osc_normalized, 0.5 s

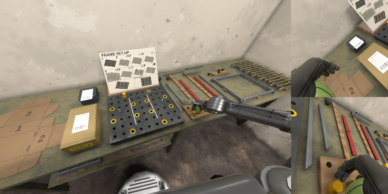R 419 -400 867, 0 1 -100, 90 -43 0, 35, tips 14 22 124, 23 72 126, 6 72 125, -10 40 66, -22 39 60. L 301 430 1179, 0 0 -100, -100 0 0, 96, tips 15 12 123, 21 -106 124, 4 -106 125, -13 -107 122, -28 -104 102. Base. Head -10 45. Camera 100 -14 1390, 70 -12 -71, -18 -98 0

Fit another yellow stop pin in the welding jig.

[0.000, 0.000, -0.004, 0.000, 0.000, 0.000, 0.75, 0.001, 0.059, -0.003, 0.001, -0.064, -0.002, 0.000, -0.064, -0.002, 0.000, 0.000, 0.000, 0.000, 0.000, 0.000, 0.000, 0.000, 0.000, 0.000, 0.000, 0.000, -1.00, 0.000, 0.000, 0.000, 0.000, 0.000, 0.000, 0.000, 0.000, 0.000, 0.000, 0.000, 0.000, 0.000, 0.000, 0.000, 0.000, 0.000, 0.000, 0.000, 0.000]
